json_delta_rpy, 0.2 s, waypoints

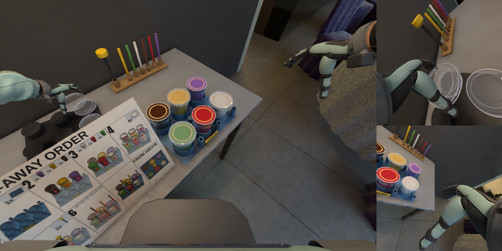R 420 -288 327, 0 0 -100, 97 25 0, 81, tips 9 -24 96, 19 102 98, 3 101 103. L 541 475 108, 0 1 -100, -99 12 0, 81, tips 10 17 101, 20 -93 101, 3 -101 98. Base. Head 0 52. Camera 108 0 584, 56 0 -83, 0 -100 0

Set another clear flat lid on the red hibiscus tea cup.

{"right": {"position": {"x": -0.1, "y": 0.3, "z": 0.1}, "thumb": {"thumb_x": -0.1, "thumb_y": -0.1, "thumb_z": 0.0}, "middle": {"middle_x": -0.1, "middle_y": 0.3, "middle_z": 0.1}}, "left": {"position": {"x": 12.2, "y": -50.8, "z": 19.3}, "rotation": {"roll": -0.5, "pitch": 0.1, "yaw": -0.5}, "thumb": {"thumb_x": 0.5, "thumb_y": -6.5, "thumb_z": 2.7}, "index": {"index_x": -0.6, "index_y": 6.9, "index_z": 2.3}, "middle": {"middle_x": 0.0, "middle_y": -0.2, "middle_z": -0.1}}}
